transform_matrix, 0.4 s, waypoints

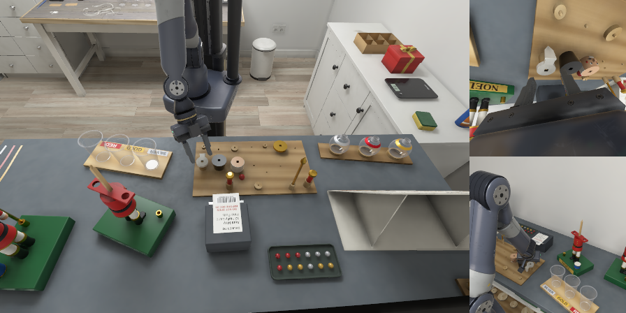R 422 174 74, 37 40 -84, -73 68 0, 52. Base. Camera 839 378 667, -59 -13 -79, -25 97 3
matrix: -0.569 -0.734 0.370 0.422 -0.617 0.679 0.398 0.174 -0.544 -0.001 -0.839 0.074; gripper: 0.052
base: 0.000 0.000 0.000

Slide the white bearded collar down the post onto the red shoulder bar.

matrix: -0.570 -0.734 0.370 0.422 -0.617 0.679 0.398 0.173 -0.543 -0.002 -0.839 0.056
